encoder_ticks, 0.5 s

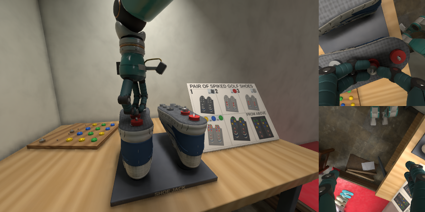R joints 106 60 -48 105 110 -114 -14, 412 -152 346, 0 0 -100, 1 100 0, 126, tips 0 -75 146, 12 74 147, -12 74 147. L joints 134 -19 119 137 80 83 128, 320 313 181, 0 0 -100, -80 -59 0, 11, tips 0 17 129, 12 -11 131, -12 -10 131. Torso joints 456. Base. Head 46 11. Camera 171 67 256, 68 70 -19, 72 -70 0
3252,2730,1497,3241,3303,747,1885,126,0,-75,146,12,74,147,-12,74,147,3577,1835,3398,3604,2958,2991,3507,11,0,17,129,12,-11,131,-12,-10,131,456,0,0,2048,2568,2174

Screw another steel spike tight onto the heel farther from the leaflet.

3251,2729,1496,3240,3302,747,1885,126,0,-75,146,12,74,147,-12,74,147,3622,1858,3451,3603,2947,2940,2750,0,0,10,126,12,-4,127,-12,-5,128,457,0,0,2048,2568,2174
